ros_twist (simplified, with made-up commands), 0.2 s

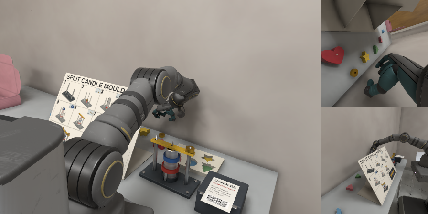R 669 1 889, 41 -3 -91, 9 100 1, 25, tips 13 14 90, 13 66 91, 5 37 62. Base. Camera -250 -199 1313, 91 22 -36, 26 -96 7

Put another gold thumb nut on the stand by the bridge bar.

twist: {linear: {x: 0.025, y: 0.019, z: -0.100}, angular: {x: -0.01, y: 0.00, z: 0.06}}
gripper: {position: 0.025}
thumb: {thumb_x: 0.000, thumb_y: 0.000, thumb_z: 0.000}
index: {index_x: 0.000, index_y: 0.000, index_z: 0.000}
middle: {middle_x: 0.000, middle_y: 0.000, middle_z: 0.000}
cmd_vel: {linear: {x: 0.000, y: 0.000}, angular: {z: 0.00}}
